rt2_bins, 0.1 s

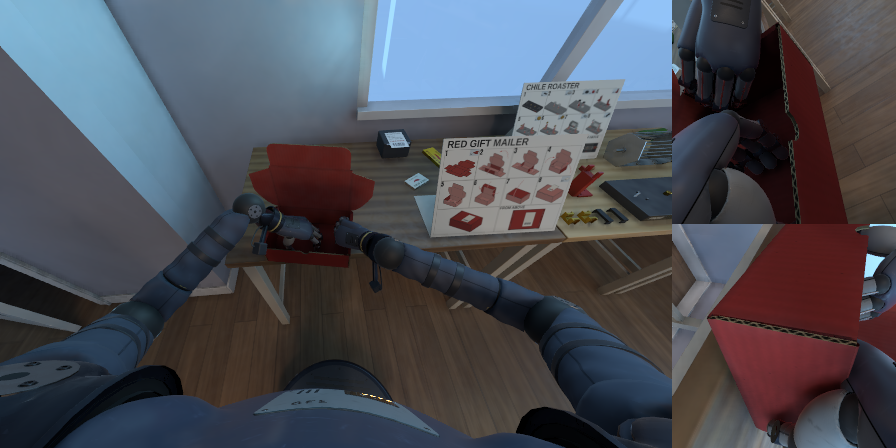R 543 0 831, 78 -6 -62, 7 100 -2, 6, tips 12 35 124, 21 56 125, 4 57 125, -13 57 121, -28 59 109. L 476 138 817, 2 0 -100, -27 96 0, 56, tips 12 -14 124, 19 -85 125, 3 -84 125, -12 -85 122, -27 -87 109. Base. Head 5 52. Camera 120 5 1405, 62 5 -78, 9 -100 0

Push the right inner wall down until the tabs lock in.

0 126 129 138 128 144 128 255 126 125 129 128 129 129 128 128 128 128 129 129 128 128 128 128 128 128 128 128 128 103 128 128 128 128 128 128 128 128 128 128 128 128 128 128 128 128 128 128 128 128
